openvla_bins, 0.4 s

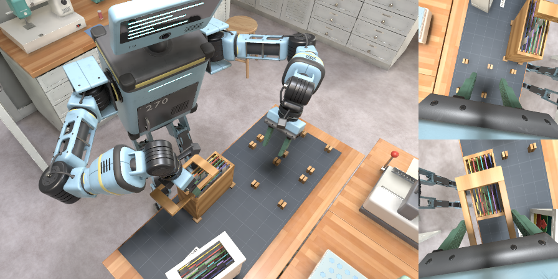R -75 129 911, 22 40 89, 74 53 -42, 97. L 210 25 977, -23 79 56, -74 -52 43, 51. Base. Camera 1004, 0 -62 -78

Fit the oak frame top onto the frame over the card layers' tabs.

168 101 162 128 128 128 202 128 128 128 128 128 128 118 128 128 128
